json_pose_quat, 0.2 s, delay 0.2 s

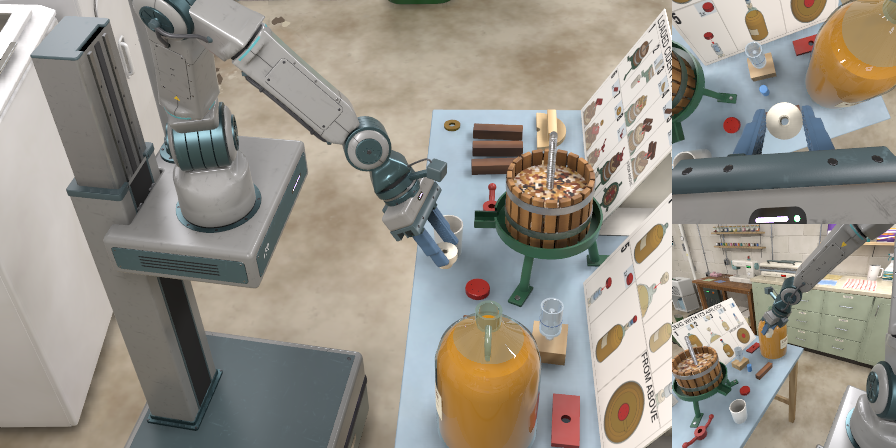R 524 -155 253, 54 -8 -84, -14 -99 0, 40. Camera 724 -1228 1296, -25 70 -66, 96 25 -9
{"arm": {"position": [0.524, -0.155, 0.253], "rotation": [0.021, 0.956, -0.067, 0.284], "gripper": 0.040}}

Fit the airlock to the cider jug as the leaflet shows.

{"arm": {"position": [0.535, -0.220, 0.325], "rotation": [0.047, 0.944, -0.155, 0.288], "gripper": 0.000}}
